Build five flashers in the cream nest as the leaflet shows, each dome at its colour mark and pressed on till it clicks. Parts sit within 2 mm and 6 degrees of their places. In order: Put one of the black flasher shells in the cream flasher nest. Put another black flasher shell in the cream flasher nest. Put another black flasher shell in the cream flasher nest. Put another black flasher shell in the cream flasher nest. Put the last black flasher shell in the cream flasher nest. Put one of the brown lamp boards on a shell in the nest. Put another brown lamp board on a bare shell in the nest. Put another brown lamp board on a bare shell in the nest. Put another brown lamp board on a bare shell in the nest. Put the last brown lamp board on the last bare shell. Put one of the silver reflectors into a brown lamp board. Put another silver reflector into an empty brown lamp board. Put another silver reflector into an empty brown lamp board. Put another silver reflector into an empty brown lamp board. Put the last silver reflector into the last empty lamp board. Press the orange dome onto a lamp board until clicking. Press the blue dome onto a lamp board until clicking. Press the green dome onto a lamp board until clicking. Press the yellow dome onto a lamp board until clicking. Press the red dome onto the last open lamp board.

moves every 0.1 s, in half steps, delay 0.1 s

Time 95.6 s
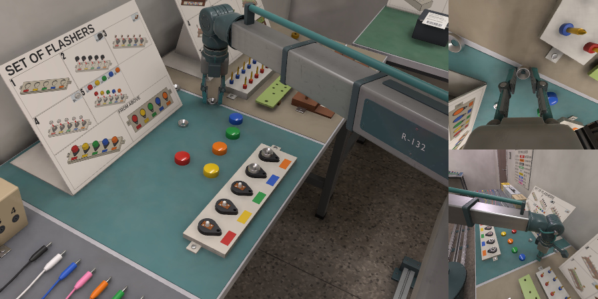C539 R505687535500600500600500499027e518628514

hold
hold
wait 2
R500482500
R500462497
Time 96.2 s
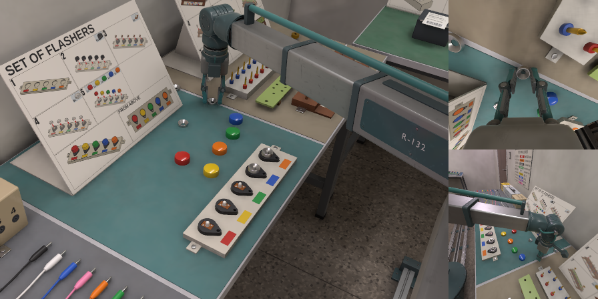C539 R505687535500600500600500499026e518628514

R503444480500496500500
R508438457500490500500
R514448422500480500500
R521464392500472500500
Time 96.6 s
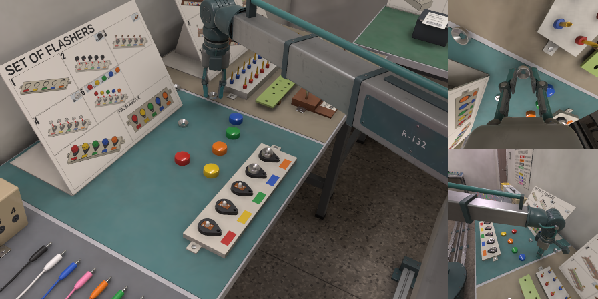C539 R505680532500600500600500501026e519622512

R526482365500466500500
R529492353500462500500
R530498347500460500500
R529500346500460500500
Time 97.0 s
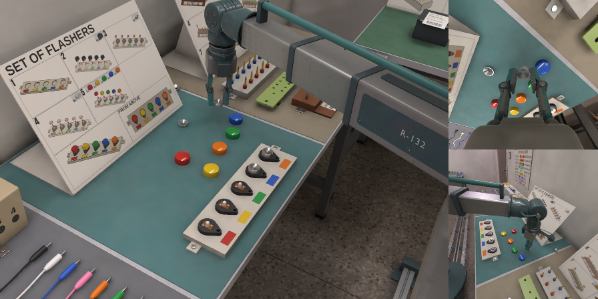C539 R509676513500600500598500518026e523617493

R529500346500460500500
R529500346500462500500
R529500346499462498500
R529500346499462498500
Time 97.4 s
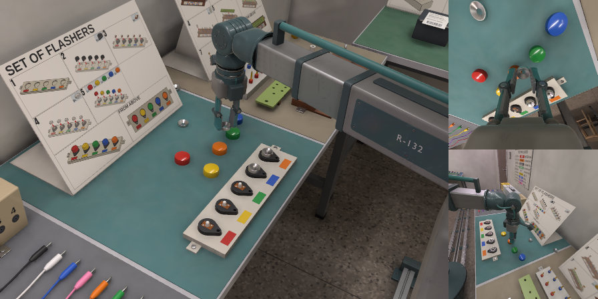C539 R513676488500600501592500540026e530617468

R529500346497460500500
R528502348498460501500
R526504365498466501500
R521506389500472500500
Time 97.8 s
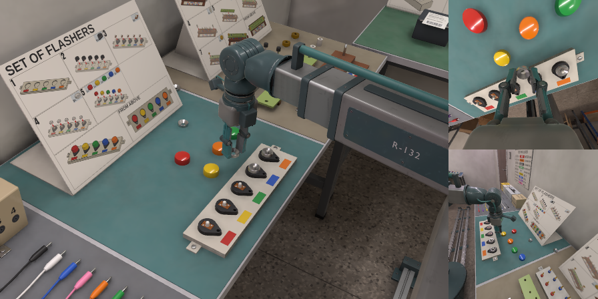C539 R518676463500600500581500559026e536617445

R514510422499480498500
R510512450499486498500
hold
hold
